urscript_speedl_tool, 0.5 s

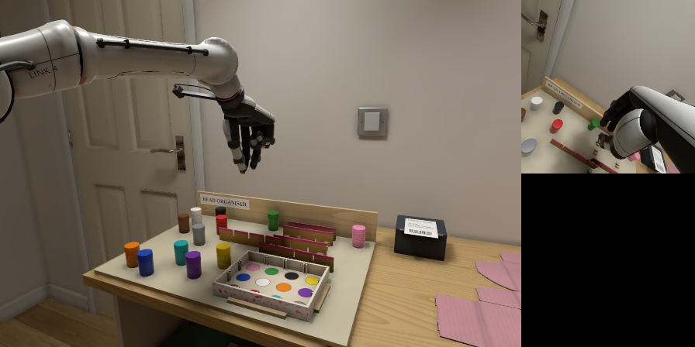R -43 160 832, 5 99 10, 43 -11 90, 15, tips 21 48 176, 34 85 178, 9 85 177, -14 57 94, -30 56 84. Base. Camera 410, -1 22 98, 100 2 0

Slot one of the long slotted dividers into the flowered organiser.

speedl(in_tool([0.000, -0.011, 0.088, 0.00, 0.00, 0.00]), a=5)
rq_move(225)
set_thumb([0.000, 0.000, 0.000])
set_index([0.000, 0.000, 0.000])
set_middle([0.000, 0.000, 0.000])
set_ring([0.000, 0.000, 0.000])
set_little([0.000, 0.000, 0.000])
set_base([0.000, 0.000, 0.000])
